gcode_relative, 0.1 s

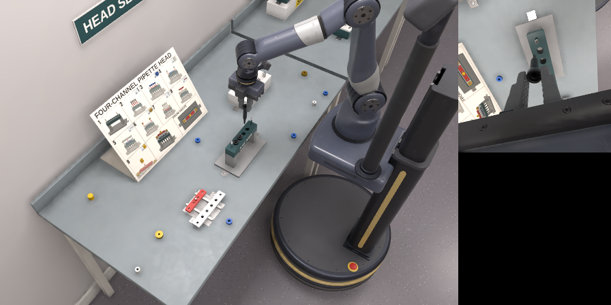R 385 255 221, 0 -1 -100, -100 -2 0, 20. Base. Camera -124 1115 1262, 34 -51 -79, -83 -56 1

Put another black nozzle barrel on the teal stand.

G91 G1 X-3.6 Y6.5 Z-3.3 A0.0 B0.0 C0.0 S15.4
